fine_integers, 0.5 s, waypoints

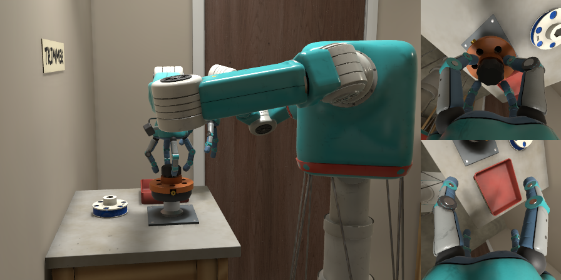R 434 -35 145, 31 34 -89, 74 -68 0, 126, tips 0 -73 123, 72 0 123, 0 72 123, -72 0 123. L 429 168 124, -1 0 -100, 85 53 -1, 59, tips 0 36 123, 36 0 123, 0 -36 123, -36 0 123. Base. Camera 19 1260 388, 27 -95 -16, -96 -27 0
43379,-3514,14513,-26392,-11603,-6354,12610,0,-7256,12321,7240,0,12327,0,7238,12328,-7238,0,12328,42925,16808,12441,-15149,-27418,67,5922,0,3627,12275,3638,0,12315,0,-3634,12322,-3619,0,12301,0,0,0

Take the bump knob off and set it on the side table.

43390,-3485,14535,-26392,-11604,-6354,12610,0,-7253,12323,7235,0,12329,0,7235,12329,-7235,0,12329,42908,16825,12402,-27101,-15790,57,5993,0,3694,12273,3701,0,12307,0,-3706,12313,-3700,0,12272,5,0,0
